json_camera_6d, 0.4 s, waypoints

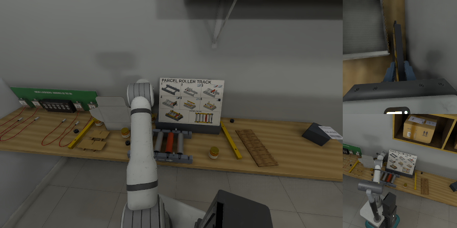R -237 -46 1042, -35 51 78, 4 -83 56, 22. Base. Head -70 39. Camera 698, 0 -78 -63
{"arm": {"position": [-0.237, -0.046, 1.042], "rotation": [-0.936, -0.227, -0.270, 0.039, -0.828, 0.560], "gripper": 0.022}, "base": [0.000, 0.000, 0.000], "head": [-1.226, 0.677]}

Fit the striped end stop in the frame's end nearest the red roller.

{"arm": {"position": [-0.237, -0.046, 1.042], "rotation": [-0.935, -0.230, -0.271, 0.039, -0.825, 0.564], "gripper": 0.000}, "base": [0.000, 0.000, 0.000], "head": [-1.224, 0.677]}
